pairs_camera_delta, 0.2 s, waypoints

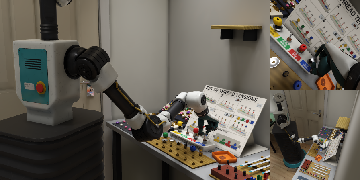R 338 216 1630, 1 98 21, 71 -16 69, 14, tips 17 26 107, 17 65 108, 7 44 70, -10 41 62, -21 40 56. Base. Camera 617, -1 -98 -20

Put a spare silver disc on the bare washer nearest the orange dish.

position x=-1 y=+2 z=+1 rotation rx=+0.1 ry=+0.0 rz=-0.1 grip=-2 thumb thumb_x=+0 thumb_y=+1 thumb_z=+0 index index_x=+0 index_y=-2 index_z=-1 middle middle_x=+0 middle_y=+0 middle_z=+0 ring ring_x=+0 ring_y=+0 ring_z=+0 little little_x=+0 little_y=+0 little_z=+0 | base forward=+0 left=+0 turn_left=+0.0
